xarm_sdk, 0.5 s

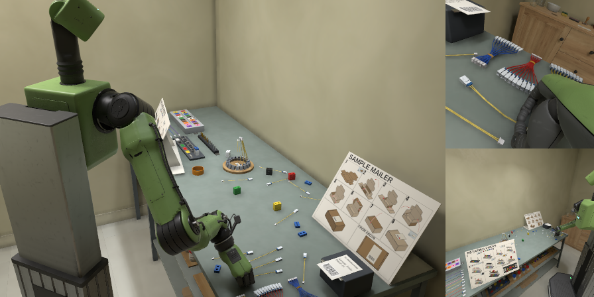R 185 -464 -4, 24 -10 -97, -58 -81 -6, 0, tips 17 39 106, 19 51 108, 6 43 71, -10 40 63. Base. Camera -760 -813 913, 83 38 -41, 41 -91 -1
arm.set_servo_cartesian([184.8, -464.3, -4.0, -176.6, -14.5, -36.5])
arm.set_gripper_position(0)
arm.move_thumb(17.4, 38.5, 106.4)
arm.move_index(19.1, 51.3, 107.9)
arm.move_middle(6.5, 43.3, 71.3)
arm.move_ring(-10.0, 40.3, 63.1)
base.move(0.0, 0.0, 0.0)

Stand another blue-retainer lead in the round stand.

arm.set_servo_cartesian([185.1, -465.0, 23.5, -178.3, -15.3, -34.0])
arm.move_thumb(17.5, 39.8, 105.8)
arm.move_index(19.0, 49.9, 107.1)
arm.move_middle(6.4, 43.2, 70.9)
arm.move_ring(-10.0, 41.3, 62.0)
